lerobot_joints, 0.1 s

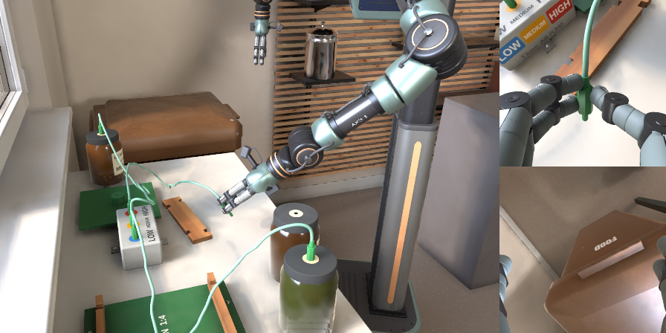R joints -51 146 112 118 -23 -58, 428 -365 255, 0 0 -100, 0 100 0, 126, tips 0 -75 146, 12 74 147, -12 74 147. L joints -38 52 89 70 -4 52, 380 514 86, 74 -1 -67, -24 -94 -25, 6, tips 0 15 144, 12 -7 146, -12 -9 146. Torso joints 881. Base. Camera 181 1397 604, 15 -89 -42, -99 -17 1
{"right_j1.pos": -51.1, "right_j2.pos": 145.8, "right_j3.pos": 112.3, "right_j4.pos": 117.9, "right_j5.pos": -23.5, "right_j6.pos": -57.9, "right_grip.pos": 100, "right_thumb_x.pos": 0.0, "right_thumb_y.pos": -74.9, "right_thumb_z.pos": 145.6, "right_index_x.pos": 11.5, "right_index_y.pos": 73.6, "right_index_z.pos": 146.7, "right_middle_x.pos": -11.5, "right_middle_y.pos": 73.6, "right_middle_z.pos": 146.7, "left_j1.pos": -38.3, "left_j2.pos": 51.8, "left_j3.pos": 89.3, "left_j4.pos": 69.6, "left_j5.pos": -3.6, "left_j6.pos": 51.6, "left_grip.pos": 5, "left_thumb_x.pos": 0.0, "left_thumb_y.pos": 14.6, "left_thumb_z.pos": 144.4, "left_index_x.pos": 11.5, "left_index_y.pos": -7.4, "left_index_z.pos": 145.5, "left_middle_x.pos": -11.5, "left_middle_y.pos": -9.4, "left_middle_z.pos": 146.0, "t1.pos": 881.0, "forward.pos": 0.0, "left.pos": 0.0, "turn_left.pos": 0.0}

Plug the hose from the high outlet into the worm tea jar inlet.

{"right_j1.pos": -51.2, "right_j2.pos": 145.8, "right_j3.pos": 112.2, "right_j4.pos": 117.9, "right_j5.pos": -23.4, "right_j6.pos": -57.9, "right_grip.pos": 100, "right_thumb_x.pos": 0.0, "right_thumb_y.pos": -74.9, "right_thumb_z.pos": 145.6, "right_index_x.pos": 11.5, "right_index_y.pos": 73.6, "right_index_z.pos": 146.8, "right_middle_x.pos": -11.5, "right_middle_y.pos": 73.6, "right_middle_z.pos": 146.8, "left_j1.pos": -43.6, "left_j2.pos": 49.4, "left_j3.pos": 91.4, "left_j4.pos": 76.2, "left_j5.pos": 13.8, "left_j6.pos": 47.9, "left_grip.pos": 0, "left_thumb_x.pos": 0.0, "left_thumb_y.pos": -18.8, "left_thumb_z.pos": 124.0, "left_index_x.pos": 11.5, "left_index_y.pos": 16.5, "left_index_z.pos": 131.8, "left_middle_x.pos": -11.5, "left_middle_y.pos": 16.9, "left_middle_z.pos": 131.7, "t1.pos": 881.1, "forward.pos": 0.0, "left.pos": 0.3, "turn_left.pos": 0.0}
